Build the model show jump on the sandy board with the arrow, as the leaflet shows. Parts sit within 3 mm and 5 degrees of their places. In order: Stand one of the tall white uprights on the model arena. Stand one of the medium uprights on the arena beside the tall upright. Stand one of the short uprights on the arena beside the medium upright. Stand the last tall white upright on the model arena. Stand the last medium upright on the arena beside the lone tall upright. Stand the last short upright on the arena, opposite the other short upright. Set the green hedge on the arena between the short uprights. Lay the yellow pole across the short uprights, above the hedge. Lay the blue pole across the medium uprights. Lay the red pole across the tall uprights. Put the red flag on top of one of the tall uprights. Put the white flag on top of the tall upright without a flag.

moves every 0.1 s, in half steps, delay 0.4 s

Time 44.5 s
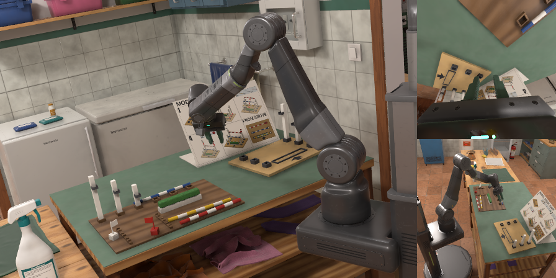C518 R480649705511586549402500522031e534546631

R406488445502480501500
R406486445502480501500
R404486445502478501500
R404486445502478501500
R404488445502480501500
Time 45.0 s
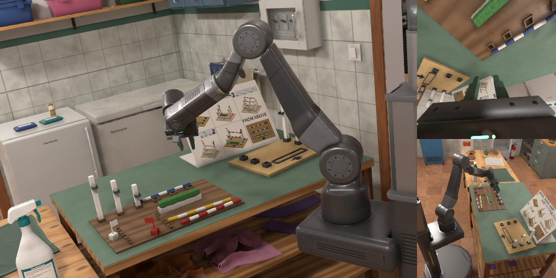C518 R454646690501585553400500503031e525549624

R406488445502480501500
R406486445502480501500
R406486445502478501500
R406486445502478501500
R406486445502480501500
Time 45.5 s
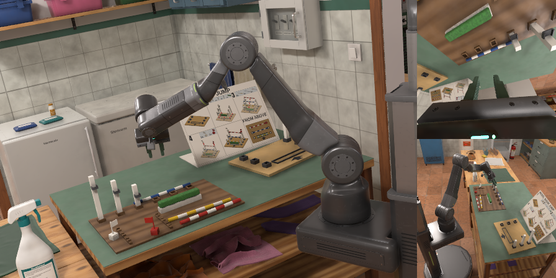C518 R428642675491584554401500484031e514555618

R404486445502480501500
R404488445502478501500
R407492448503480503500
R414498457503482503500
R435510476502486501500
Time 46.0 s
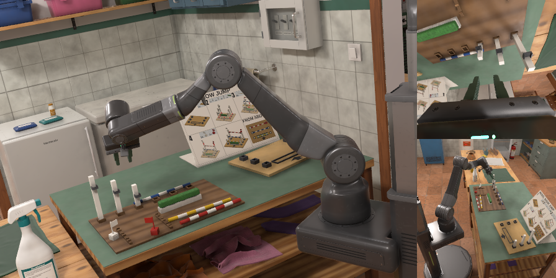C518 R402639659481582553406500465031e501565612

R460518498501492502500
R485510506
R499502502
hold
hold
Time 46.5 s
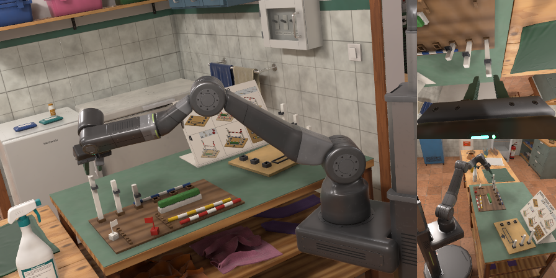C518 R380640649472581551413501451031e488581606

hold
hold
R505496503
R505496505
hold
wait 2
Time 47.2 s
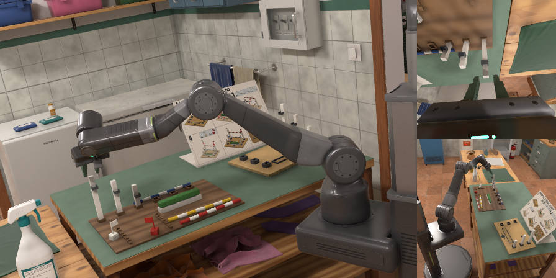C518 R378641649471581551413500450031e486583607

R500508506
R495520514500498500500
R492536523
R489542528
R490536525
R492524517
